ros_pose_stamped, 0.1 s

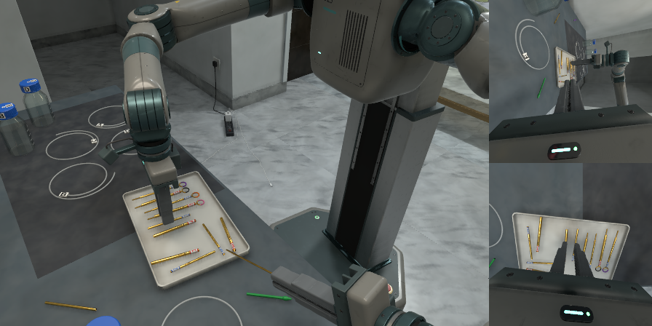R 612 59 846, 0 0 -100, -5 -100 0, 18. L 523 376 945, 24 -91 -34, 9 -33 94, 3. Base. Camera 736 648 1425, -38 -70 -61, -88 48 0
right_pose: {position: {x: 0.6121, y: 0.0591, z: 0.8463}, orientation: {x: 1.000, y: -0.027, z: 0.000, w: 0.001}}
right_gripper: {position: 0.0184}
left_pose: {position: {x: 0.5231, y: 0.3763, z: 0.9450}, orientation: {x: 0.813, y: 0.107, z: 0.073, w: 0.568}}
left_gripper: {position: 0.0027}
base: {forward: 0.0000, left: 0.0000, turn_left: 0.000}

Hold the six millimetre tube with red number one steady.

right_pose: {position: {x: 0.6273, y: 0.1071, z: 0.8541}, orientation: {x: 0.999, y: -0.053, z: -0.001, w: 0.001}}
right_gripper: {position: 0.0180}
left_pose: {position: {x: 0.5232, y: 0.3770, z: 0.9446}, orientation: {x: 0.812, y: 0.107, z: 0.072, w: 0.568}}
left_gripper: {position: 0.0045}
base: {forward: 0.0000, left: 0.0001, turn_left: 0.000}
